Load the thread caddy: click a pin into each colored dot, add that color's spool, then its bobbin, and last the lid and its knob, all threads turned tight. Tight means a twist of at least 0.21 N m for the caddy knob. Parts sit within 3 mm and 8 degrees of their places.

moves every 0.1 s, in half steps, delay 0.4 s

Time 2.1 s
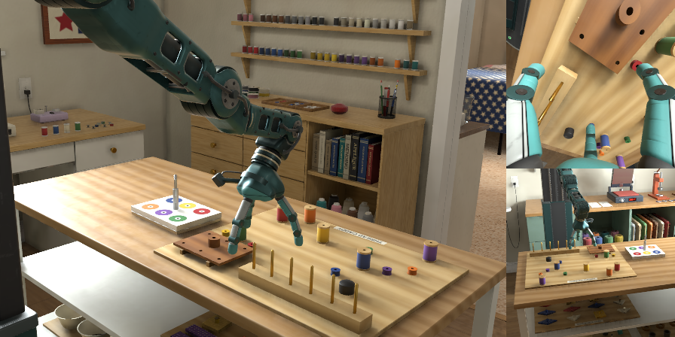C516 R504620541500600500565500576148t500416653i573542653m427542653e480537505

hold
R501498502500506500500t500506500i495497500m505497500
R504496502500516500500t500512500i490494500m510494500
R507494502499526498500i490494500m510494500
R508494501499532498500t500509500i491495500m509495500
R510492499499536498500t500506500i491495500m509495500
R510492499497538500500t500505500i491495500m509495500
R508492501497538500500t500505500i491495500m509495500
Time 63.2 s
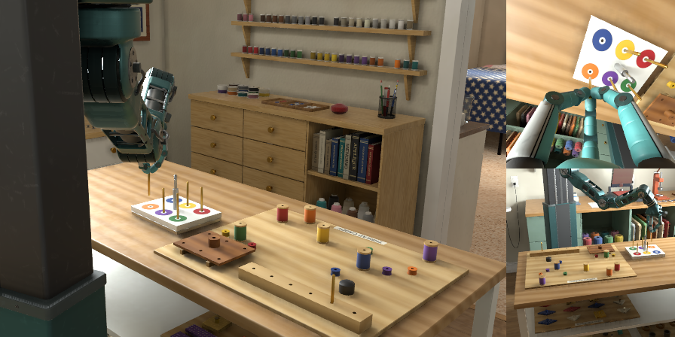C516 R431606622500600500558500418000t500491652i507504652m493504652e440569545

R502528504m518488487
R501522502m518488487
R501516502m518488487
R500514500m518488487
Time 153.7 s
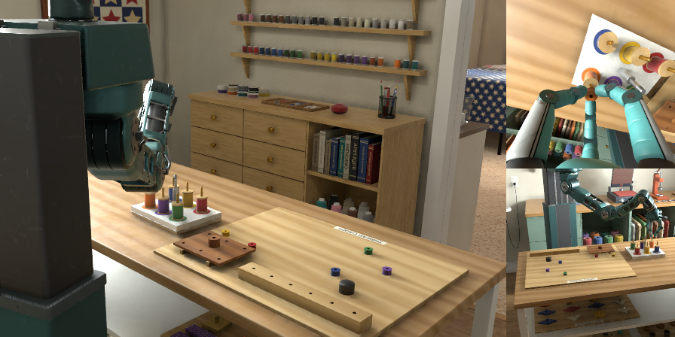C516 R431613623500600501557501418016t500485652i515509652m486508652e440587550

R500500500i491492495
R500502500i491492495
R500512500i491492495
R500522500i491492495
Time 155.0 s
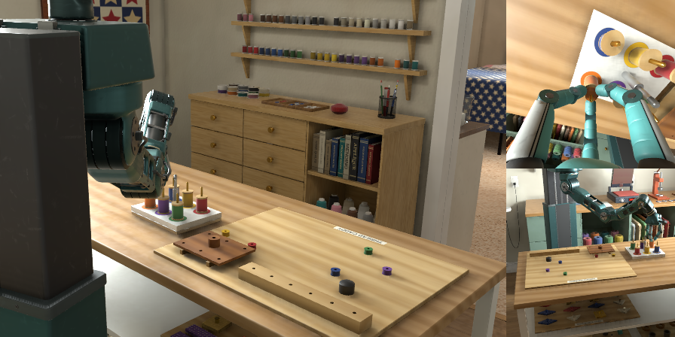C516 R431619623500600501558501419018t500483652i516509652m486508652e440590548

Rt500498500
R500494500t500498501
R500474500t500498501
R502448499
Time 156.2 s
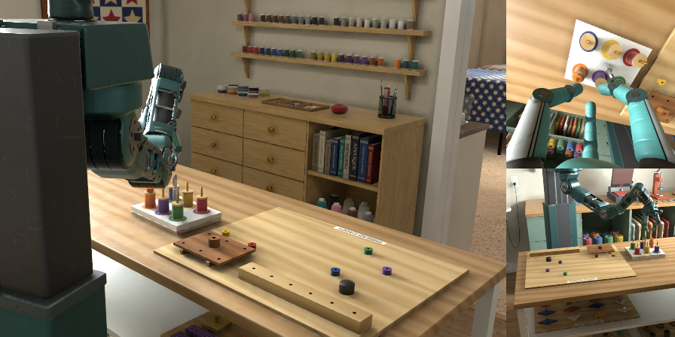C516 R446601614500600501549501413030t500477652i520512652m480512652e447586550

R590520442498522501500
R589522440499522498500
R589524438499522498500
R588526437498524501500
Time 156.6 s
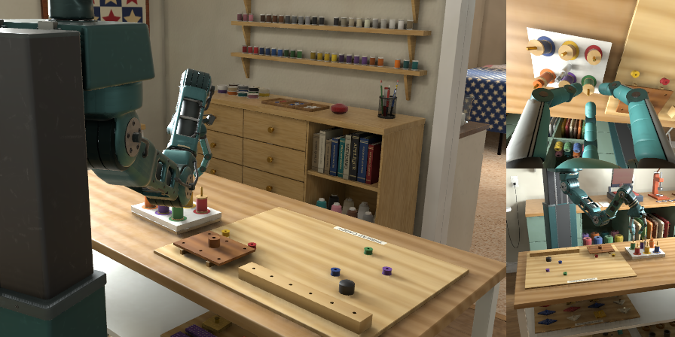C516 R466605602500600501535501406031t500476652i520512652m480512652e458595543

R586526437498524501500
R585526436499524498500
R584526434499524498500
R583526435498526501500
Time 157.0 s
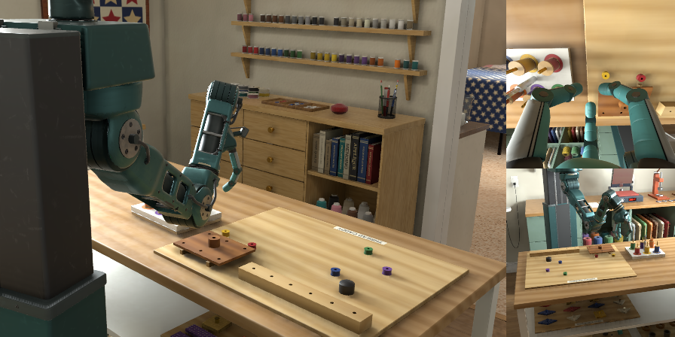C516 R485610589500600501518501402031t500476652i520512652m480512652e468602534

R582524433498526501500
R583524430499526498500
R580524429499526498500
R580522429500526500500
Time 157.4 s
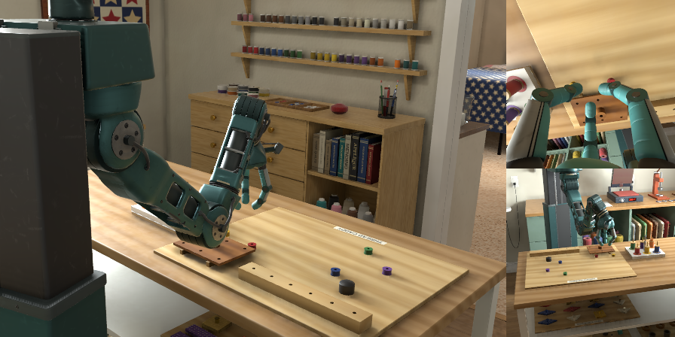C516 R500615576500600501502501400031t500476652i520512652m480512652e476608524

R579520427500526500500
R579518427500528500500
R577516426497528499500
R574514425497526499500
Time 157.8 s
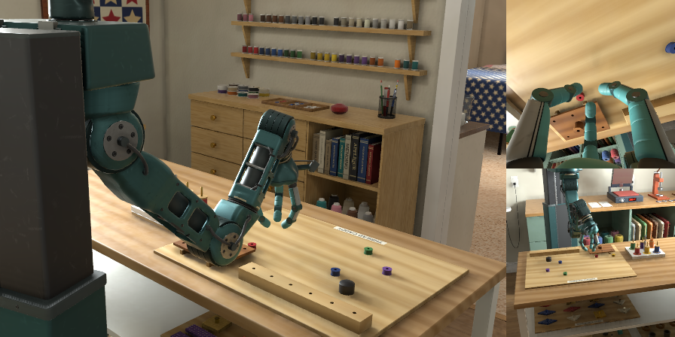C516 R518620561500600501482501402031t500476652i520512652m480512652e483612513

R566512433500522500500
R555512442500518500500
R540512458499514498500
R525514473499510498500
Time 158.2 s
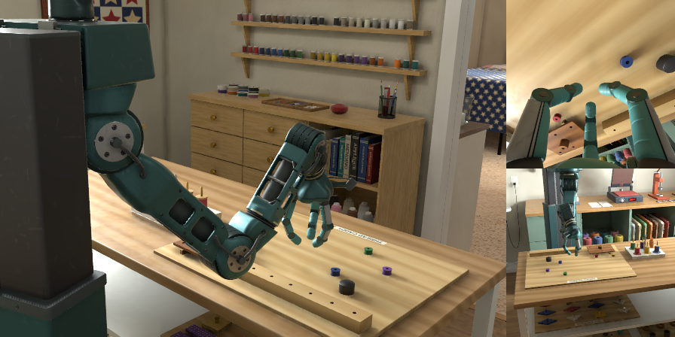C516 R535624545500600500463500407031t500476652i520512652m480512652e489613503

R511510486
hold
hold
hold
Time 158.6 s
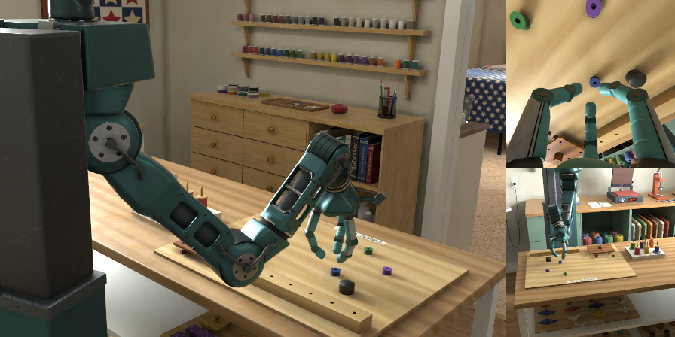C516 R544627535500600500453500412031t500476652i520512652m480512652e492613498

hold
R500512500
R500524500
R500528500
R500526500
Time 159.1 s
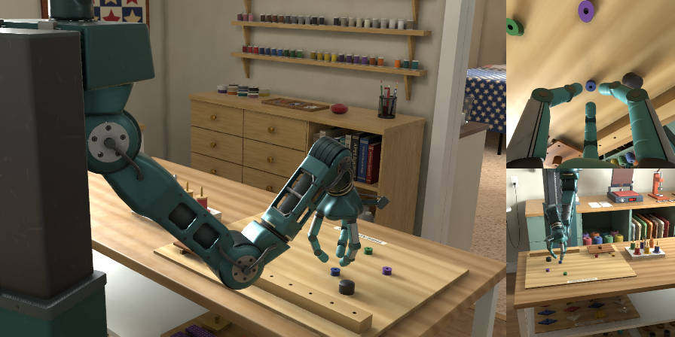C516 R544627534500600500452500412031t500476652i520512652m480512652e492613497

R500522500
R500516500t500503500i499499500m502499500
Rt500505500i497498500m504498500
Rt500505500
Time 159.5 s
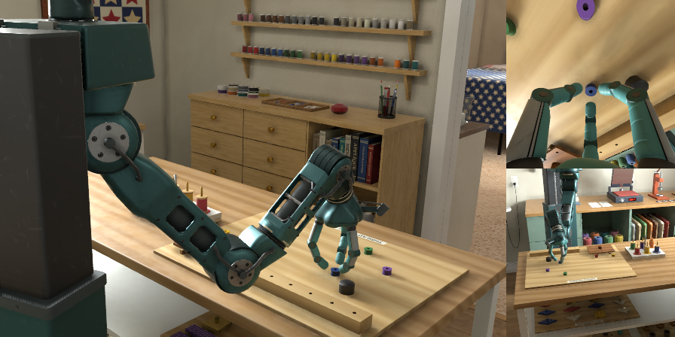C516 R544632534500600500452500412031t500476652i520512652m480512652e489616496

Rt500505500i497498500m504498500
Rt500505500i497498500m504498500
Rt500505500i497498500m504498500
Rt500505500i496498500m504498500
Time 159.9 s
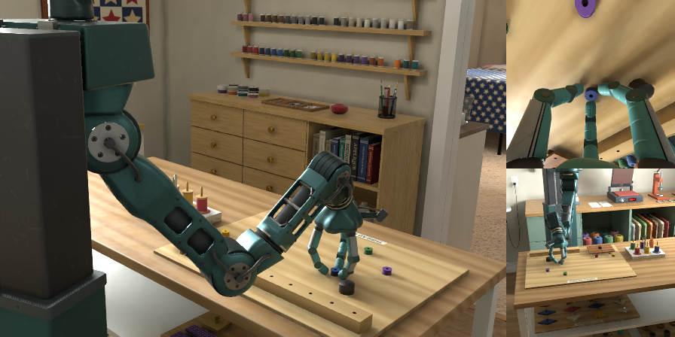C516 R544634534500600500452500412025t500480653i518511652m482510652e489616496

R502498499t500501499i499500499m501499499
R502494499t500504498i495497498m506497497
R500484500t500507496i491495495m510494494
R498474501t500509496i489494495m511494494
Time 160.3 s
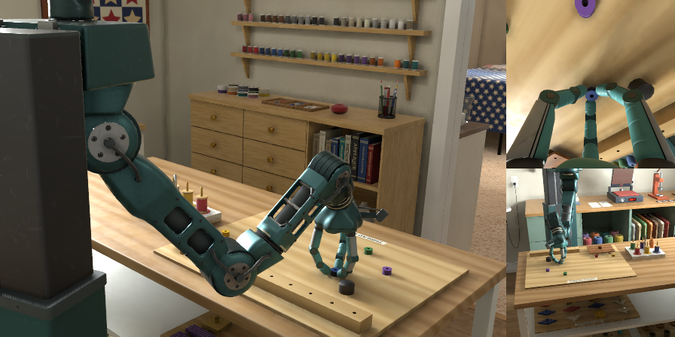C516 R544634534500600500452500412018t500485653i516509653m485509653e489616496

R500470500
R501470502i490494495
R501480502
hold
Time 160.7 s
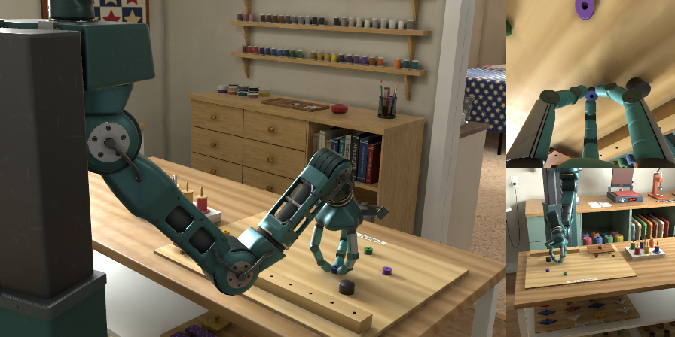C516 R545631534500600500452500412016t500485652i515509652m486508652e490615496

hold
hold
R486492517500496500500
R471484539500490500500
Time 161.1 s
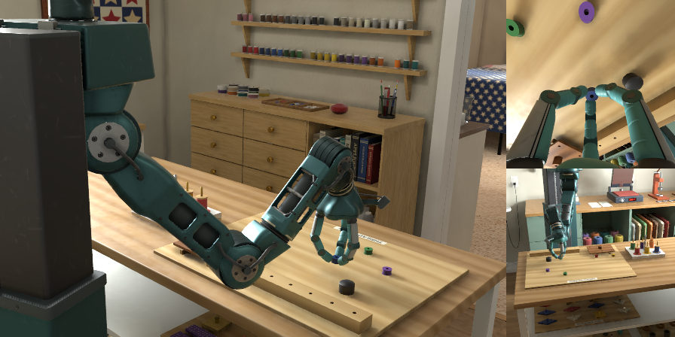C516 R545627534500600500452500412016t500486652i515509652m486508652e492613497

R455482562500484500500
R444488575500480500500
R436490583500476500500
R435488584500476500500
R433484585500476500500
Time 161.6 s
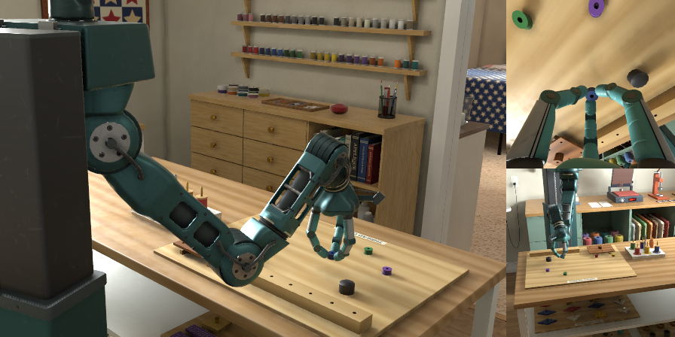C516 R541625540500600500457500410016t500486652i515509652m486508652e491612502

R430482584500476500500
R429482582502476499500
R429480582502476499500
R430480579500478500500
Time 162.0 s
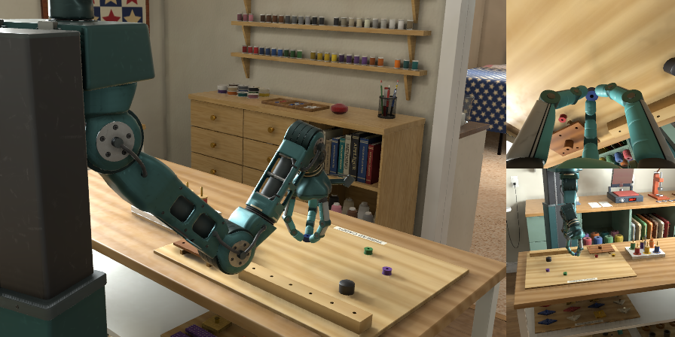C516 R527622558501600499473500404016t500486652i515509652m486508652e485610512

R430478579500478500500
R428478578503478501500
R427478577503480501500
R424478575500480500500
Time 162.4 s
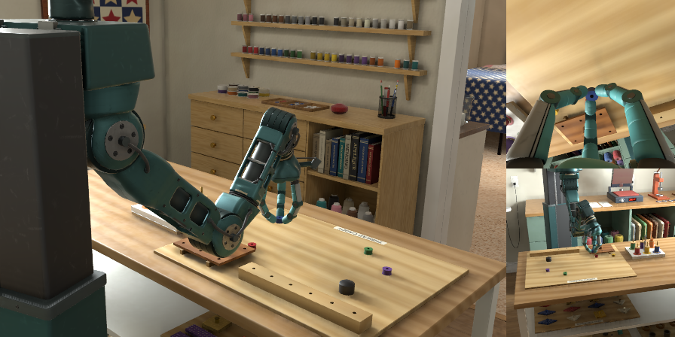C516 R512618576501600500491500400016t500486652i515509652m486508652e479606523

R424478575500480500500
R423480574502480499500
R423480572502482499500
R422480570502482499500
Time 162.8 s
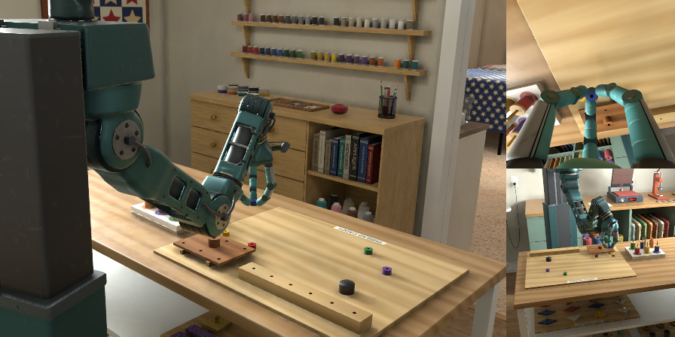C516 R496613593501600500506500400016t500486652i515509652m486508652e472600534

R420482571502482499500
R418484572503482501500
R417486570503484501500
R418492567502484499500
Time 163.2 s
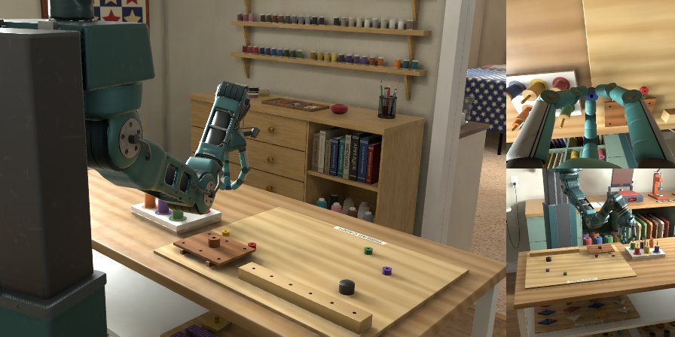C516 R480609609502600500521500402016t500486652i515509652m486508652e464591544

R419500565502484499500
R427508557502488499500
R439516545503490501500
R459522531503492501500
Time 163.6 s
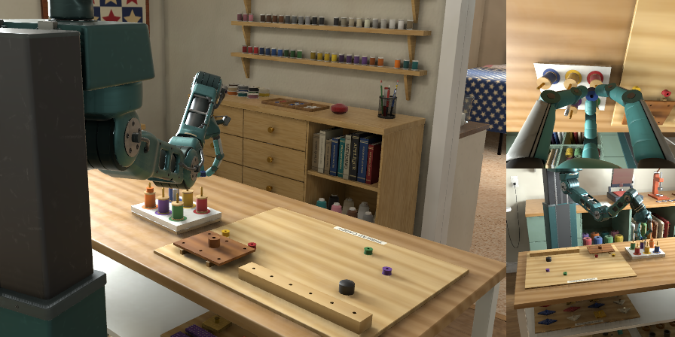C516 R462606624502600501533500406016t500486652i515509652m486508652e454579552

R476522520
R489514509i489494494m510495495
hold
R500502500500500500500
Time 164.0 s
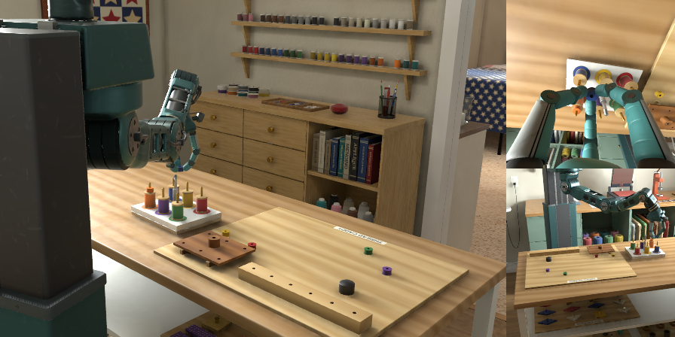C516 R447608635502600501542500409016t500486652i515509652m486508652e447569556

hold
hold
R502506499
R503512501
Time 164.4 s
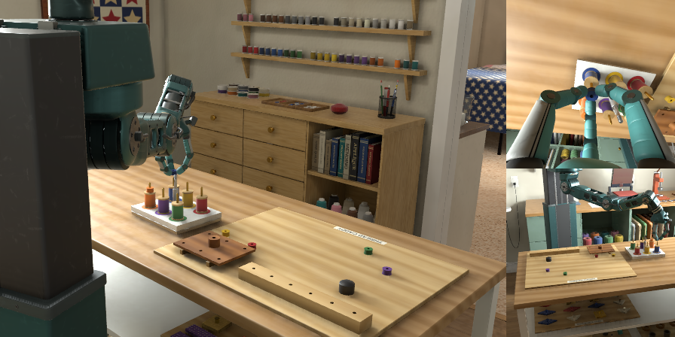C516 R445611637502600502542501409016t500486652i515509652m486508652e446568556

R503514501
R500512500
hold
hold
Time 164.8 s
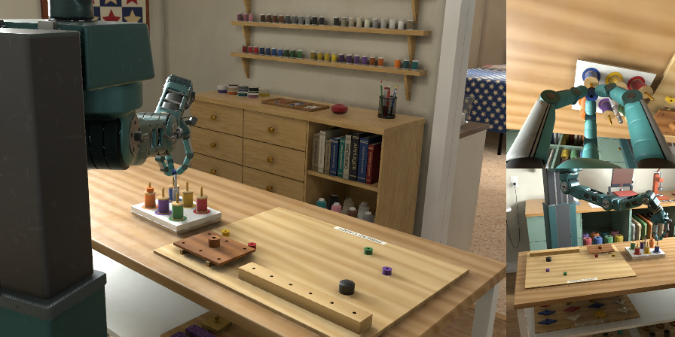C516 R445612637502600502543501410016t500486652i515509652m486508652e446569556

hold
hold
R500510500
R500522500
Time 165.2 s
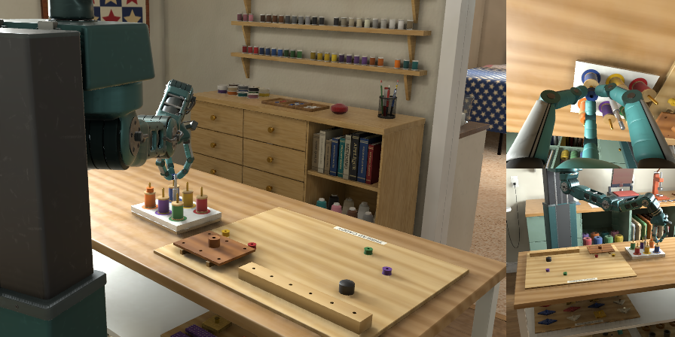C516 R445614637502600502543501409016t500486652i515509652m486508652e446570556

R500526500
R500522500t500506497i492496496m507496497
Rt500502499i497499499m503499499
R502504499500498500500t500499500i501500500m499500500
Rt500499500i501501500m499501500
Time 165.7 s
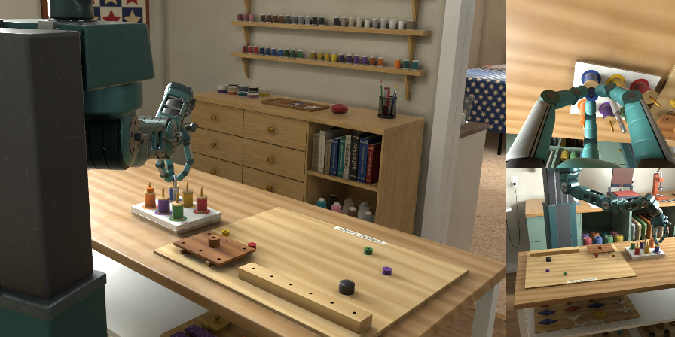C516 R445617637502600502543501409016t500486652i515509652m486508652e446571555

Rt500498500i501501500m498501500
Rt500498500i502501500m498501500
Rt500496500i503502500m497502500
Ri502501500m497502500
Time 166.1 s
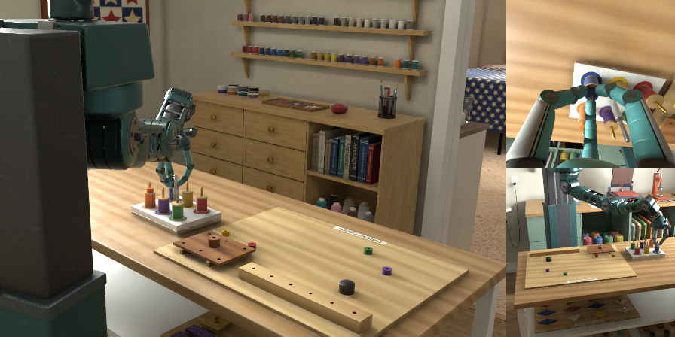C516 R445619637502600502543501410018t500484652i516509652m485509652e446571555

Rt500496500m498501500
R498496501
R500476500
R505452498
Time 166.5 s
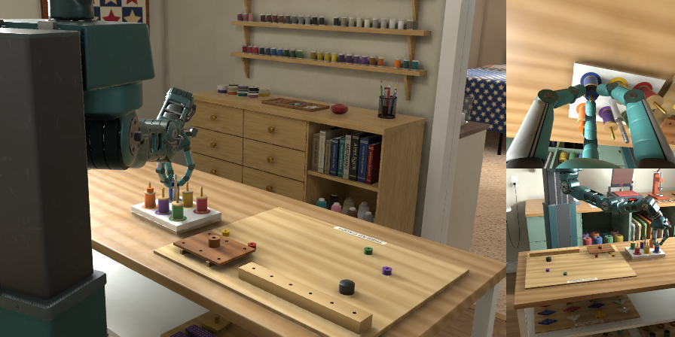C516 R445619637502600502543501410024t500481653i518511652m483510652e446572555

R527438488500504500500
R553438476500510500500t500498500i502501500m498501500
R579458465498514501500
R591484459498514501500
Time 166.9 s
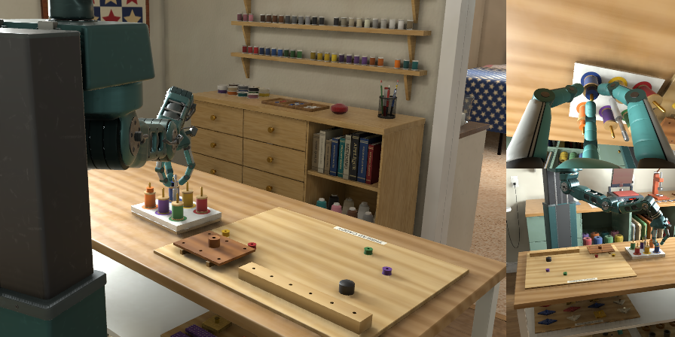C516 R445616637502600502543501410027t500478653i519511652m481511652e447570555

R596504455498516501500
R595512453498518501500
R595514453500518500500
R593516454500516500500
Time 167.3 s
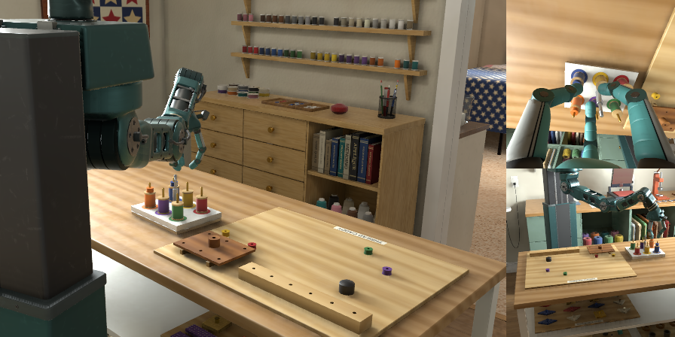C516 R458605631502600502536501407030t500476653i520512652m480512652e455574553

R593518452498516501500
R592518450498518501500
R591520448498518501500
R591522448500518500500
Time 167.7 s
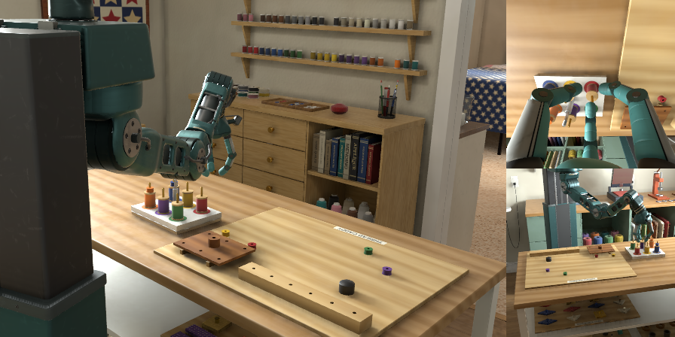C516 R479607621502600502524501403031t500476653i521512652m480512652e465582547

R591522448499518498500
R590522447499518498500
R589522445500520500500
R589522445500520500500
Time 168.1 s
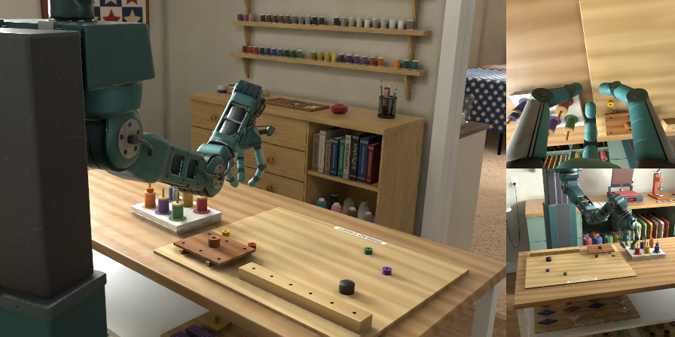C516 R498612610501600501511501401031t500476653i521512652m480512652e475588540

R588520443498518501500
R587520444498518501500
R586518442500518500500
R587518439500518500500
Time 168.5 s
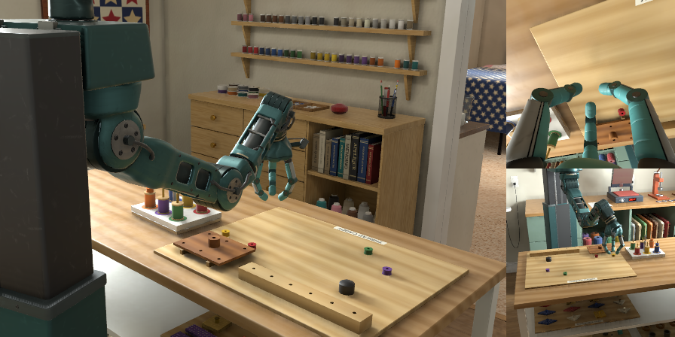C516 R518616599501600501497501400031t500476653i521512652m480512652e484591533

R587516439500518500500
R585514440500518500500
R584512438500518500500
R580510440499518498500
